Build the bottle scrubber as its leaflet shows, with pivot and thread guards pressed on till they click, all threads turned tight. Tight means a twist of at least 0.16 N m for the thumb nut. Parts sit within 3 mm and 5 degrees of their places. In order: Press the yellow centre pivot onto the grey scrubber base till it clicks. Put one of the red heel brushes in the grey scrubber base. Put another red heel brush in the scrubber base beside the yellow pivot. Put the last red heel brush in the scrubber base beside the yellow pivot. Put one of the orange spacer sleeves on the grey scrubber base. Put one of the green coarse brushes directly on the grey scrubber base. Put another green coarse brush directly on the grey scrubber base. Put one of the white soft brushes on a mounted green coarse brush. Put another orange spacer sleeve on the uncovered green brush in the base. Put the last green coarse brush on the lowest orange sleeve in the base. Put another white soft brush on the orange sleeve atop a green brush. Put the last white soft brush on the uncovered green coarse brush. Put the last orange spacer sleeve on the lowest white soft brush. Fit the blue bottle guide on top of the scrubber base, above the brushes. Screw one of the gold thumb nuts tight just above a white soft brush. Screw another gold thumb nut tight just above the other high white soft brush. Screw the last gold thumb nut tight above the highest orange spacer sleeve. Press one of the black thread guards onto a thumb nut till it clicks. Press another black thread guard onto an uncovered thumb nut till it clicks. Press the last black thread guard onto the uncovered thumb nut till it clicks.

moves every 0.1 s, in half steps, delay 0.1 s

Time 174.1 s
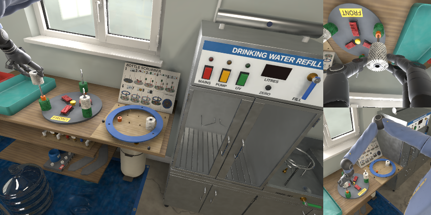C534 R330617488509588548402499519047t500464676i515534678m485534678e416490448

R498518499
R498538499
R498556496e489536505
R497564498e489542505
R498570496e489550505
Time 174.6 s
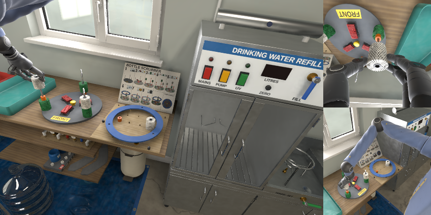C534 R330628489509588547402500519047t500464676i515534678m485534678e414498449

R499568497e491546503
R499552497e493536503
R498532499t500511497i500491498m500491498e496522502
R498516496t500504499i500497499m500497499
Rt500499500i500501500m500501500
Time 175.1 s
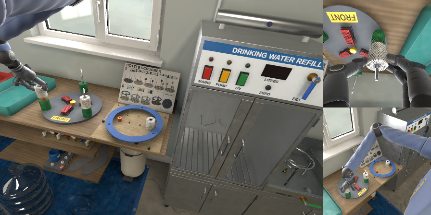C534 R330640489509587548402500519048t500464676i515534678m485534678e412506450

Rt500498500i500502500m500502500
Rt500497500i500503500m500503500
Rt500496500i500504500m500504500
Rt500494500i500507500m500507500
hold
Rt500497500
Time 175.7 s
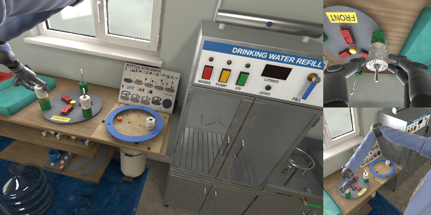C534 R330640488509588548402500519062t500457676i515541678m485541678e412506450

hold
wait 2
R497480491
R496456481m500499500
R495430472t500504500i500498500m500497500
R498414467t500500501i500500501m500499500e506436494
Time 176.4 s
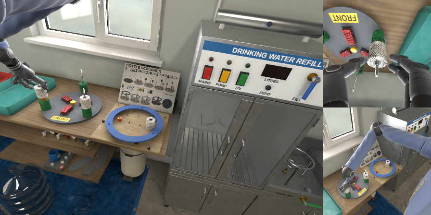C534 R330634486509587548402499519064t500456676i515542678m485543678e414500449

R522424467t500503500i500498500m500498500
R552450463t500499500i500500501m500501500
R577480461m500500499
R591506455t500499500m500501500e576492488
R595518453m500499500e579498486
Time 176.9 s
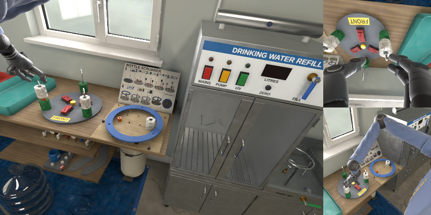C534 R342620476508587548402499519062t500457677i515542679m485541678e429490447

R593518452i500500499m500500501e583506484
R591520451e583508481
R590522452e582510478
R592522454e588512473
R592520454e592512468
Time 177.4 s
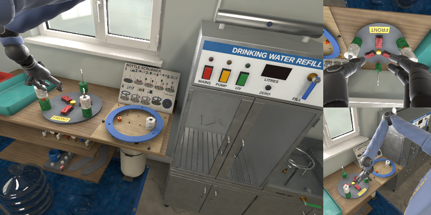C534 R369625463508587548402499519062t500457677i515541678m485542679e453492441

R593522452e588514466
R592520454m500500499e593512459
R592522456e601518450
R593522459e608518440
R596520466
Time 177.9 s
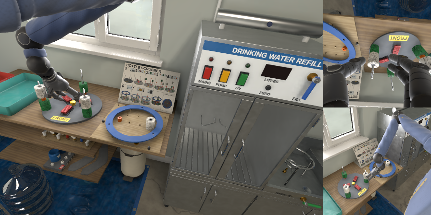C534 R395631451509587548402499519062t500457677i515542678m485541678e480497428

R597520474
R597520486e623522400
R597520493e617518395
R597520503e611518382
R597520510e602518381
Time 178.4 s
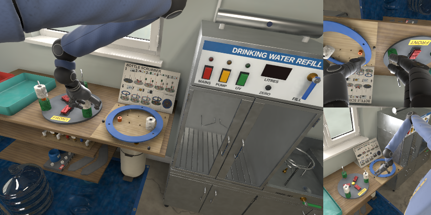C534 R423636447509587548402500519062t500457677i515542678m485541678e511502402

R599520514e591516383
R599518521e580518385
R598518523e572526387
R596520522e565548380
R596518522e559556381
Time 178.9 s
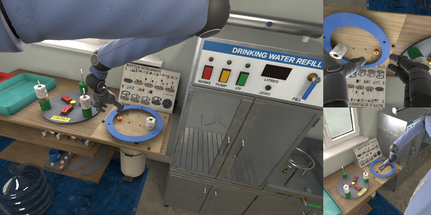C534 R451642453509588547402500519062t500457677i515542678m485541678e532510371

R601520522499500502500e547544394
R601518522e532520418
R599520521e524504436
R596520522503500499500e518500449
R596520522
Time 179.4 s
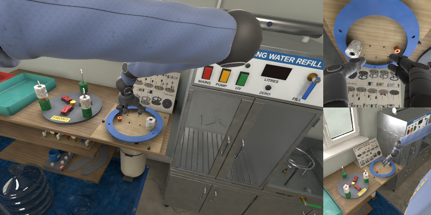C534 R480647459509588546402500519062t500457677i515542678m485541678e540515351

R592524521
R584526518
R561526513
R533522505
R512514501
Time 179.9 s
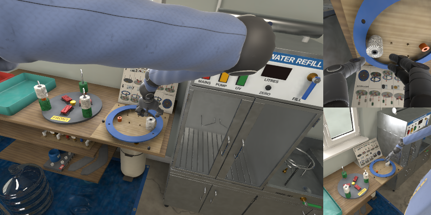C534 R502654464509588547402500519062t500457677i515542678m485541678e541517346

hold
hold
hold
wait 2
R496498499
hold
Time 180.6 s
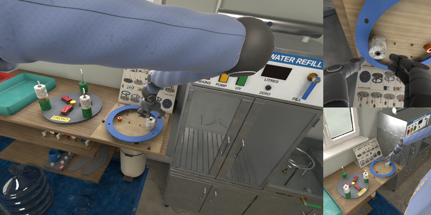C534 R503655464509588547402500519062t500457677i515542678m485541678e541517346

hold
hold
R498514496
R498528496
R498538496e493506522
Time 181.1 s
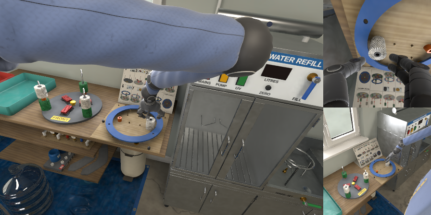C534 R502658464509588547402500519062t500457677i515542678m485541678e541518348

R498542496
R498534499
R499526497
hold
R497502498
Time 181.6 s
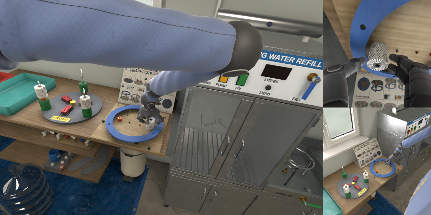C534 R503667464509588547402500519062t500457677i515542678m485541678e539520352

hold
Rt500505500i500496500m500496500
hold
Rt500505500i500496500m500495500
Rt500505500i500496500m500496500
Rt500505500i500496500m500496500
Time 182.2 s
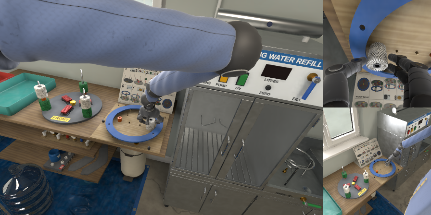C534 R502666464509588547402500519054t500462677i515538678m485537678e539520352

Rt500505500i500496500m500496500
Rt500501500i500501500m500500501
Rt500506498i500497499m500496499
Rt500512497i500492499m500492498
Rt500515496i500488498m500488497
hold
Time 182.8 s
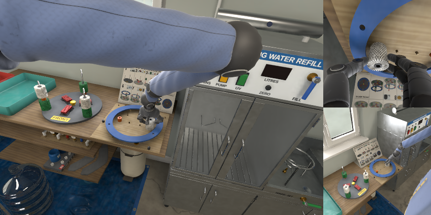C534 R502666464509588547402500519048t500465676i515536678m485536678e539520352

Rt500515496i500488497m500487497
hold
hold
R498478499
R494454501
R479434510
